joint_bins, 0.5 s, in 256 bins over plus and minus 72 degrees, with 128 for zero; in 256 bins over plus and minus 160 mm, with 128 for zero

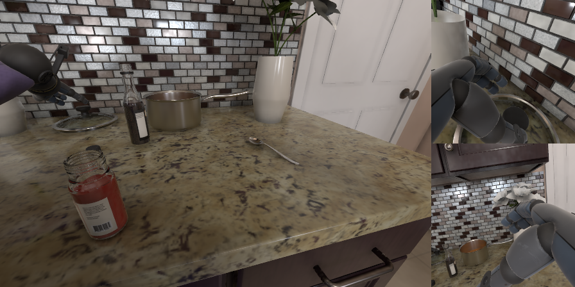R joints 63 40 -30 129 -105 57 -115, 423 -61 329, -9 85 -52, 88 31 36, 83, tips 17 -11 104, 26 92 107, 7 92 107. L joints 8 46 23 100 -1 -78 114, 459 693 82, 71 28 -64, 36 -93 0, 65, tips 17 -1 106, 26 -82 107, 7 -82 107. Torso joints 346. Camera 233 48 188, 77 47 -43, 52 -86 0

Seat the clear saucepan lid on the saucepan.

128 128 128 128 128 128 128 255 128 128 128 128 128 128 128 128 128 133 125 122 119 124 136 130 153 128 122 128 128 133 128 128 133 128 128
